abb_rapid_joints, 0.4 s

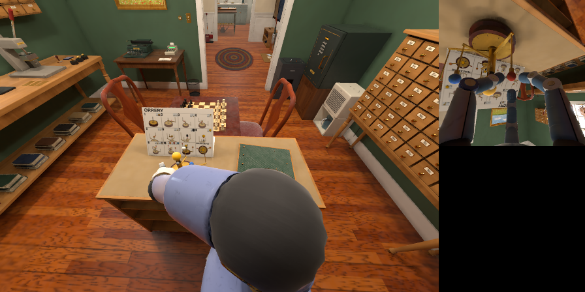R joints -100 15 -36 127 -73 16 45, 341 402 188, 59 34 -74, -11 93 34, 30, tips 0 -23 146, 20 11 146, -20 11 147. Torso joints 516. Base. Camera 19 156 740, 68 4 -74, 6 -100 0
MoveAbsJ [-99.5,15.1,-35.8,127.5,-73.0,16.4,44.9], vmax, fine, tool0;
g_MoveTo 29.9;
Set_thumb [0.0,-23.5,146.3];
Set_index [19.7,10.9,146.1];
Set_middle [-20.1,11.1,146.6];
Set_torso [516.2];
Set_base [0.0,0.0,0.0];

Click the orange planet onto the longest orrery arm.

MoveAbsJ [-93.4,4.6,-31.7,127.9,-57.5,23.6,26.3], vmax, fine, tool0;
g_MoveTo 30.3;
Set_index [20.4,11.8,145.7];
Set_middle [-19.9,11.1,146.7];
Set_base [0.0,-0.1,0.0];
